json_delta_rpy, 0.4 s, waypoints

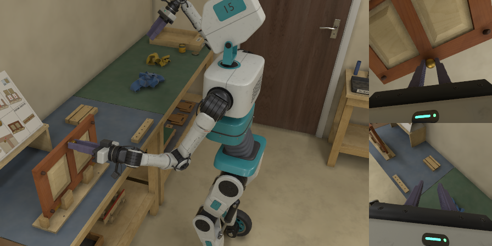R 596 -260 440, 47 48 -74, 72 -70 1, 44. L 521 547 282, 100 8 0, -8 96 29, 29. Base. Camera -330 1467 1194, 32 -77 -56, -92 -40 2

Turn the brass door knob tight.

{"left": {"position": {"x": -0.5, "y": 0.9, "z": 0.0}, "rotation": {"roll": 23.8, "pitch": 2.0, "yaw": 0.4}, "grip": 0.00}}
